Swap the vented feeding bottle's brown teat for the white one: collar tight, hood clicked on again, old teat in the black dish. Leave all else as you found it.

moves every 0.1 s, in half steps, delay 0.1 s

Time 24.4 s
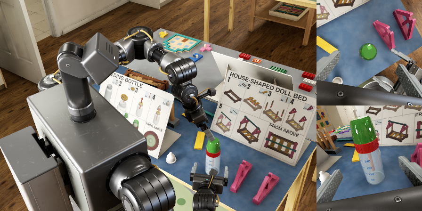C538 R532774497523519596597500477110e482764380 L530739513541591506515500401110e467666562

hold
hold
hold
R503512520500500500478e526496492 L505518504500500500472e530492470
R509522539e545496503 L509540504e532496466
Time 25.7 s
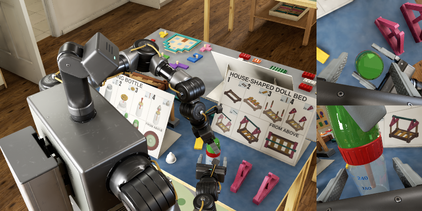C538 R537782518523519596597500477088e500761395 L537762514541591507515500401082e470679558

hold
L497502500
hold
hold
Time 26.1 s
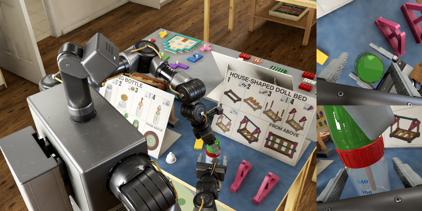C538 R537782519523519596597500477088e501761396 L538762514541591507515500401082e470680558

R499502502498500499460 L500504503499500502462
R499502502498500499460
R499502502500500500460
R499504502500500500468
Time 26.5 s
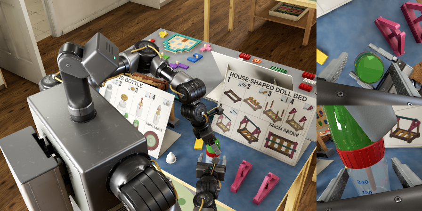C538 R537782519523519595597500477077e501761396 L538763514540591506515500401081e470680558

hold
hold
hold
hold
L498488503
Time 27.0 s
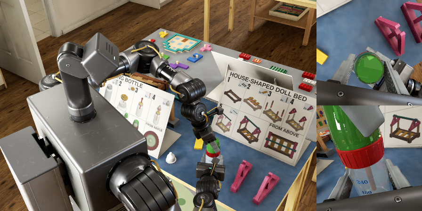C538 R537782519523519595597500477059e501761396 L538763514540591506515500401055e470680558

L498472503
L500446503
L502436507
L520440524500502500500
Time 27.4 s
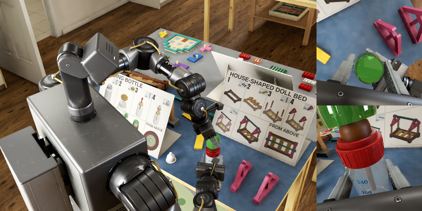C538 R537782519523519595597500477059e501761396 L538755514541591506515500401055e470676559

L539458548
R500504503 L557490568500504500500
L563522576500506500500
L560552571500506500500
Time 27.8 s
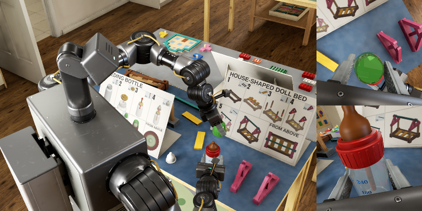C538 R537782519523519595597500477059e501761396 L546748524540591505513500401055e469670560

L552572561498506499500
L545588550500506497500
L537598544501506498500
L532604541501506498500
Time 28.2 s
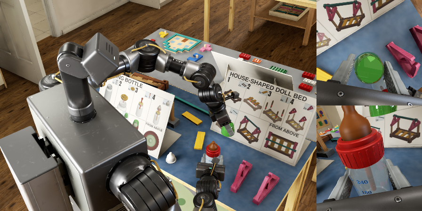C538 R537782519523519595597500477059e501761396 L557763535541591503508500400055e471678557

L531602535500506500500
L524602528500506500500
L517598520
L507588510
